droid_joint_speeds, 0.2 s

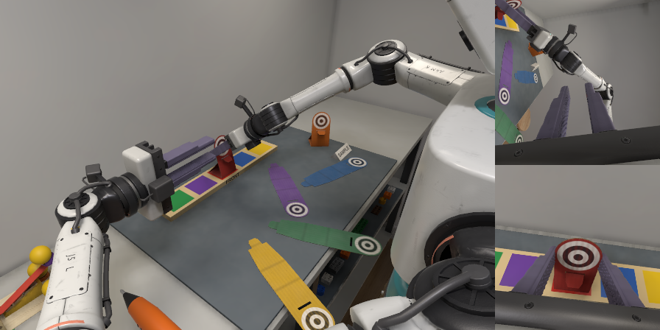R joints 97 26 -123 77 -135 40 86, 733 -185 912, 77 0 -64, 0 -100 0, 67. L joints 65 49 -68 82 -16 59 0, 520 68 1098, 0 -100 1, 0 1 100, 26. Torso joints 364. Base. Camera 102 443 1412, 54 -65 -53, -77 -64 -1

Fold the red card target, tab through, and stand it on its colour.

[0.00, 0.00, 0.00, 0.00, 0.00, 0.00, 0.00, 0.35, 0.00, 0.00, 0.00, 0.00, 0.00, 0.00, 0.00, 0.79, 0.000, 0.000, 0.000, 0.00]
